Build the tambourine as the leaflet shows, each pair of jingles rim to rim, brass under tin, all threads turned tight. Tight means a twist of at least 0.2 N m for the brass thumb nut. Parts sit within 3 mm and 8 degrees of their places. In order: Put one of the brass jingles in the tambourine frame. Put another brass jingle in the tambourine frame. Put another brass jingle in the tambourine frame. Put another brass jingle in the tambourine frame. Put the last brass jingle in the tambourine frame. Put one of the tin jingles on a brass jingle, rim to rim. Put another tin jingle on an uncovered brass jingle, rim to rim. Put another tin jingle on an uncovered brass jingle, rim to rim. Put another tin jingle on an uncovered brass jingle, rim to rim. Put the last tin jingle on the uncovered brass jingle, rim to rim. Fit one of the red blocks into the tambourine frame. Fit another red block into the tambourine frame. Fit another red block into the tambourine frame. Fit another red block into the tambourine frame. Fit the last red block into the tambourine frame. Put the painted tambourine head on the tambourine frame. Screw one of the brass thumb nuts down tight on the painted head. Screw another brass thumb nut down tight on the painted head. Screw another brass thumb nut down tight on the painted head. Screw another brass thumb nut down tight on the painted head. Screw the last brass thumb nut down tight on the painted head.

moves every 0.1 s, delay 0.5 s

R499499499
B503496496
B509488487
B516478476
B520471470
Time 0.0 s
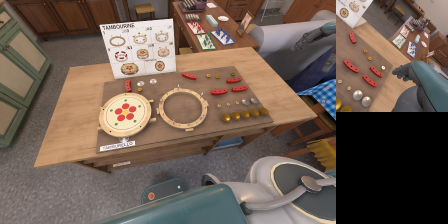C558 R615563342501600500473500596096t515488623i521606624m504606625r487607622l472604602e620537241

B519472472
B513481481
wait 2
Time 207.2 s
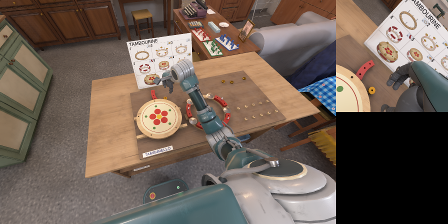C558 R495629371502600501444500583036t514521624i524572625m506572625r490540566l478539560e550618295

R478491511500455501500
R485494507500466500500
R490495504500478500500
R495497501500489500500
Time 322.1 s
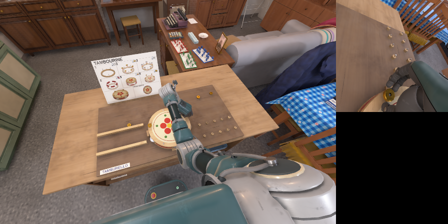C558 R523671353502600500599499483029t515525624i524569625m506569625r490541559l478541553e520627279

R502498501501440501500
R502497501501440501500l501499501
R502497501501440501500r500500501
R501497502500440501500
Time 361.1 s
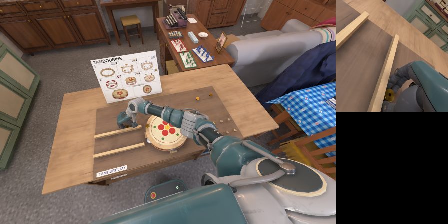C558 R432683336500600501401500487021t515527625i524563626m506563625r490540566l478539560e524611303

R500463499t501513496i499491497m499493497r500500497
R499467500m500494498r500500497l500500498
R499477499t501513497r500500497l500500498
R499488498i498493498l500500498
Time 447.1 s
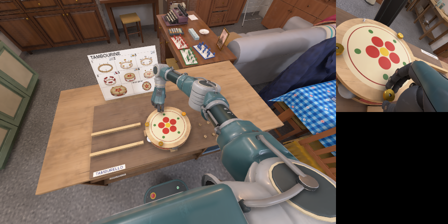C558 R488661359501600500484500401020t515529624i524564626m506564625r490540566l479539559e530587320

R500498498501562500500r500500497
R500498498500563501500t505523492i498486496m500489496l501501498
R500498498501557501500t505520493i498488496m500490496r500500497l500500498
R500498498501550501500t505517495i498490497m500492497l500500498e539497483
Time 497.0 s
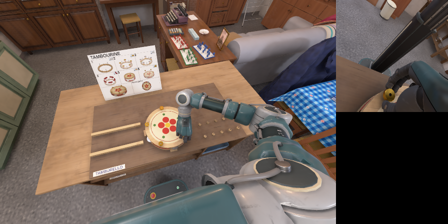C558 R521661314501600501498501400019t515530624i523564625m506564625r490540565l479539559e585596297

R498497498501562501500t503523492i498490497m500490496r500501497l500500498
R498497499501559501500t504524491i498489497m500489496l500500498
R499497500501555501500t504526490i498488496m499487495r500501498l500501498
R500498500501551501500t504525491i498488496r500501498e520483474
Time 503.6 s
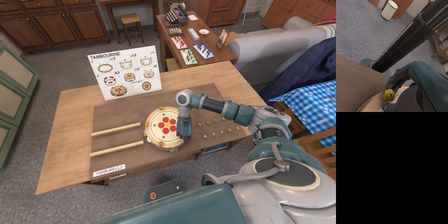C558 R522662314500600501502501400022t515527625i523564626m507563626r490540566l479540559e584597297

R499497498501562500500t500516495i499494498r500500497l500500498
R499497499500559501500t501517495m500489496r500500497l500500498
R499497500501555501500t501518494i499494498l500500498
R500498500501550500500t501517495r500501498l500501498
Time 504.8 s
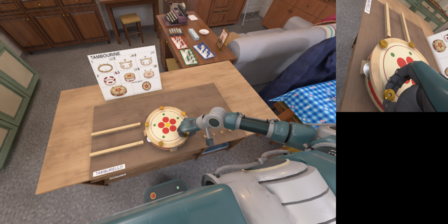C558 R522661314501600500403501525017t515531624i524563625m507563626r490541558l479541552e611582272

R497499499501563499500
R497499499501564499500
R498499499500563499500m500491496e411558472
R498500499500561499500
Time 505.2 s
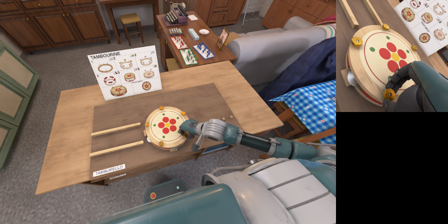C558 R522661314500600501437500578018t515531624i523564625m507564626r490542556l478542551e607598254

R498500499500551499500e427529498
R498500499500538499500t500512497
R499500499499520499500i499496499m500490496
Rt500513496
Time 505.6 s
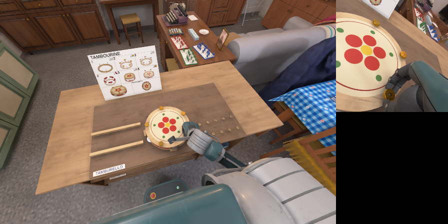C558 R522661314500600501506499600018t515531624i524563625m506563626r490543556l478542551e586621238

R499500499500501500500
Rt500512496m499491496
Ri499497499
hold
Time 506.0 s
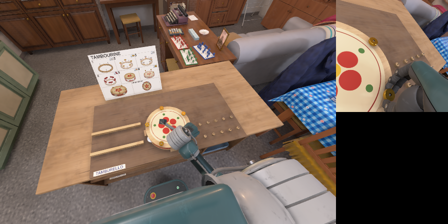C558 R523661314501600501570499571018t515530624i524563625m506563626r490543556l478542551e558634234

Rt500506498i500498499m500495498
R499499499500498500500t500500501i501500500m501500500
R499499499500495500500t500499500i500501500m500501500
R499499499500490500500t500499500i500502500m500502500
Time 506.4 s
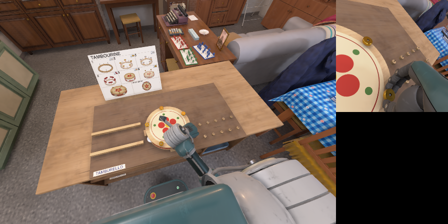C558 R522661314501600501575499566018t515530624i524563625m507563625r490543556l478542551e555635235

R499500499500481500500t500498500i500502500m500502500
R499499498500469500500t500497500i500503500m500502500e546485500
R500499498500456500500t500496500i500503500m500503500
R501499498500446500500m500503500r500499502l500499501
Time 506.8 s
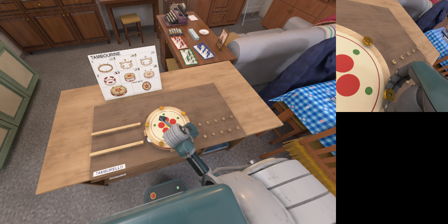C558 R522661314501600500575499567019t515530624i524563625m507564626r490543556l478542551e555635235

R501499499500441500500l500500503e586447523
R500498500500438501500i500501501r500498506l500499504
R499498502500438501500r500499504
R498498502500437501500i500501500l501498505
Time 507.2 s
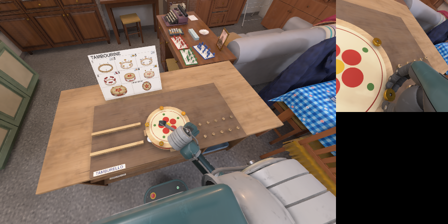C558 R522661314501600500549499587025t515527624i524567625m507567626r490543556l478542551e572629235

R497498501500443501500r500500502l501498503
R499497501499452501500l501499503
R499498500499459501500r500500502
R499498500500461501500r500500502
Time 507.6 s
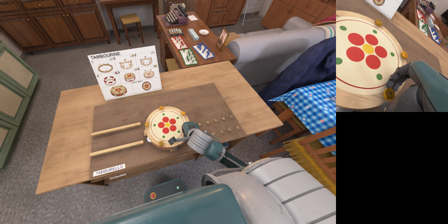C558 R522661314502600501481500598029t515524624i524568625m507569626r490542559l478541554e595613244

R499499499500461501500r500500502l500500501
R499499499500461501500
R499499499499458501500r500499501
R499500499499450500500
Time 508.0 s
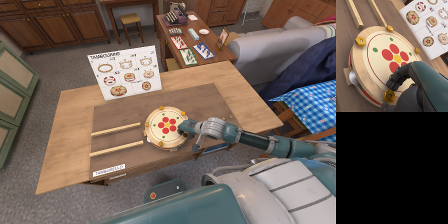C558 R521661314502600501417501556030t515524624i524569625m507569626r490541563l479539558e610588265

R499500499499442500500
R499500500500438500500
R499500500500437500500e463520536
R499500499500437499500
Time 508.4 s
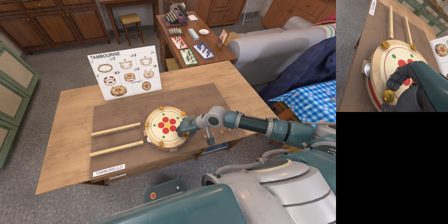C558 R522661314501600502400501506030t515524624i524569625m507569626r490541565l479539560e609582275

R500500499499441499500e464507535
R500500499499452499500
R500500500500466499500
R500500499501482499500
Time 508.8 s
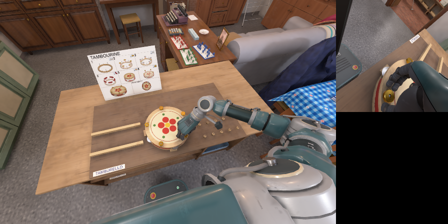C558 R522661314500600502429501429030t515524624i524569625m507569626r490540566l479539560e596593287

hold
R500500499500499499500
R499500499
hold
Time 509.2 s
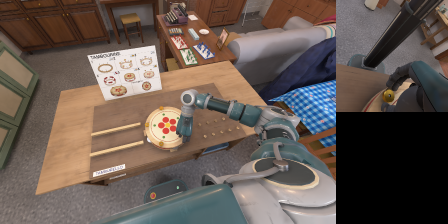C558 R522661314499600501489500401030t515524624i524569625m507569626r490540566l479539560e587595296

hold
R499499499t500503500i500498500m499496499
R499499500501501500500t500505500i500495500m499494499
Rm500494500
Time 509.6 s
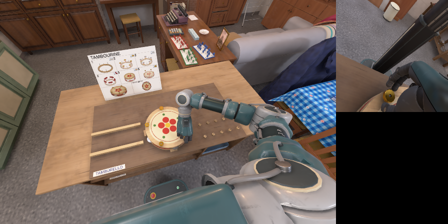C558 R522662314500600501505501400030t515524624i524569625m507569626r490540566l479539560e584596299

R499499499500502500500t500505500i500495500m500496500
R499499498500505500500t500507498i499497499m500498499
R499500499500510500500t502520493i498492497m499492496r500501498l500500498
R500500499500521500500t503531487i498487495m499486493r500500497l501500497
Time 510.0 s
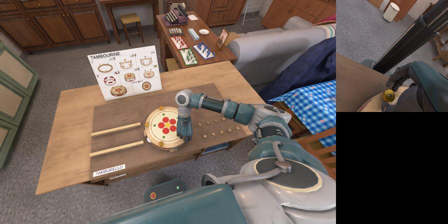C558 R522662314501600501505501400027t515526624i524568625m506567625r490540566l479539560e584596299

R500499498500532500500t502522492i499491497m500490495r500500497
R499498498501546500500t501517495i499493498m500492497r500500497l501501497
R499498498501556500500t502519493i498492497m500490496r500500497
R499498498500563500500t502521492i498491497r500500497l500500498
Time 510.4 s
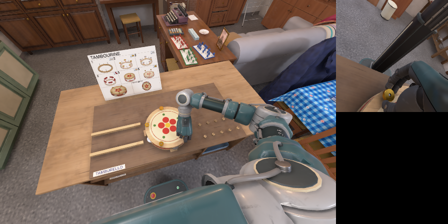C558 R522662314501600501500501400019t515529624i524563625m506564625r490540566l479539560e584596298

R499498498500563501500t502524491i498489497m499487495r500500497l500500498e538474467
R499497499501560501500t502523492m499488495l500500498
R499497499501556500500i499490497r500501498l500501498
R499498500501551500500t503521493i499491497m500489496l500501498e519485473
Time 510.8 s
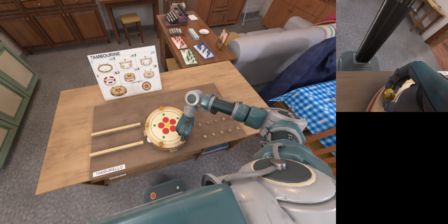C558 R522662314501600501453502412017t515531624i524563624m506563625r490540562l479540556e591594292

R500498500501546501500t503519494i499492498r499501498e513498469
R500498499501543501500t502517495i498493498m500491497r499501499l500501499e509511463
R500499499501543500500t502515495i498493498
R499499498501544500500t501513496i499494498m500492497r500502499e496531457
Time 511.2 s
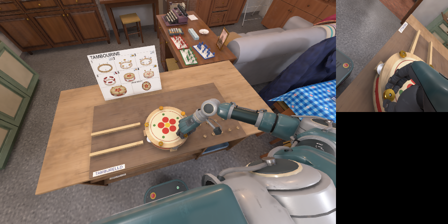C558 R522661314502600501401502485016t515531624i524562625m506563625r491540558l479540553e607583278

R499499499501545499500t501511497i499495498m500493497
R499499499501551499500
R498499499501558499500t502511497
R498499498501563499500t502513496
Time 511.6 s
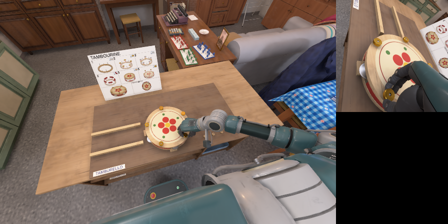C558 R522661314501600500408501538017t515531624i524563625m506564625r490541557l478541551e611585269

R498499499500564499500t502514496m500492497
R498499499500564499500t501515495i499493498m500491496
R498500500500563499500t501516495e406541486
R498500500500554499500e431526507
